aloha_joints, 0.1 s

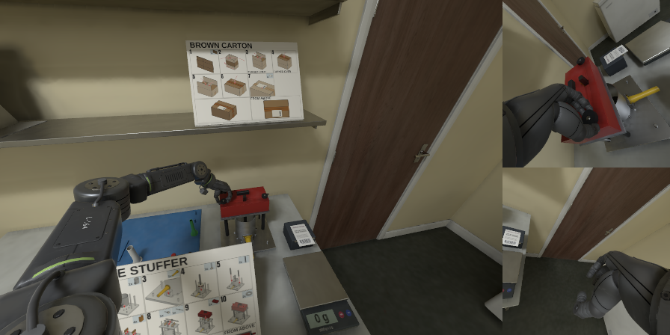R joints 129 67 -108 118 83 -75 51, 493 -271 508, 0 0 -100, 100 0 0, 17, tips 14 19 90, 14 60 91, 5 37 63, -9 34 55, -18 33 50. L joints 77 66 -93 68 115 -46 -44, 570 440 251, -3 2 -100, -84 54 3, 21, tips 15 -22 104, 20 -56 105, 5 -56 105, -8 -33 51, -18 -33 45. Torso joints 887. Base. Head 30 31. Camera 131 44 780, 74 43 -52, 50 -87 0
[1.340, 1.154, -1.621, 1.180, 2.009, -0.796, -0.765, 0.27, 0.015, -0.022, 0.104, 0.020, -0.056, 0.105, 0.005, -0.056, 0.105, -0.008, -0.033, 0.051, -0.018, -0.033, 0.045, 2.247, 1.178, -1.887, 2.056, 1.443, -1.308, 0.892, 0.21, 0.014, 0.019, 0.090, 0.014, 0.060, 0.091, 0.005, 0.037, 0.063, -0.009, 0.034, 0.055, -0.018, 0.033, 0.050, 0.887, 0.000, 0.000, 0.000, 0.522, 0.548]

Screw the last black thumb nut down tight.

[1.281, 1.012, -1.488, 0.859, 2.213, -1.136, -1.365, 0.09, 0.014, -0.025, 0.104, 0.020, -0.054, 0.105, 0.005, -0.055, 0.105, -0.008, -0.033, 0.052, -0.018, -0.033, 0.046, 2.246, 1.175, -1.888, 2.055, 1.443, -1.308, 0.893, 0.20, 0.014, 0.019, 0.090, 0.014, 0.060, 0.091, 0.005, 0.037, 0.063, -0.009, 0.034, 0.056, -0.018, 0.033, 0.051, 0.887, 0.000, 0.000, 0.001, 0.520, 0.549]
